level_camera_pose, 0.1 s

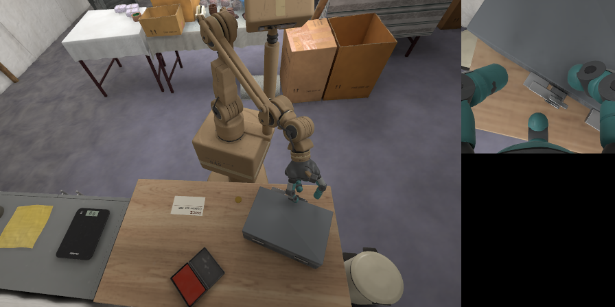R 175 704 313, 9 78 -62, -91 32 27, 62, tips 0 -41 120, 35 20 120, -36 21 120. Camera 1760, -8 82 57, 99 10 0
R544676328509578438409532527062t500500500i500500500m500500500

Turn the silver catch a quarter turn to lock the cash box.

R546675326512580442409532526062i500500499
